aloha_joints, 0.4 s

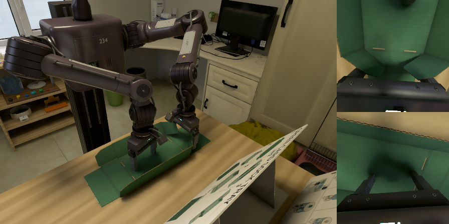R joints 106 11 -119 87 -65 17 152, 498 -33 814, 0 0 -100, 24 -97 0, 94. L joints 110 28 -124 94 -65 16 62, 509 153 821, -1 0 -100, -100 3 1, 110. Torso joints 629. Base. Camera 962 -339 1395, -62 55 -56, 65 76 3
[1.921, 0.494, -2.159, 1.640, -1.138, 0.283, 1.086, 1.00, 1.856, 0.194, -2.076, 1.524, -1.135, 0.297, 2.657, 0.86, 0.629, 0.000, 0.000, 0.000]

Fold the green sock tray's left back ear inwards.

[1.872, 0.368, -2.098, 1.592, -1.149, 0.268, 1.177, 1.00, 1.842, 0.173, -2.091, 1.511, -1.135, 0.288, 2.654, 0.86, 0.629, 0.000, 0.000, 0.000]
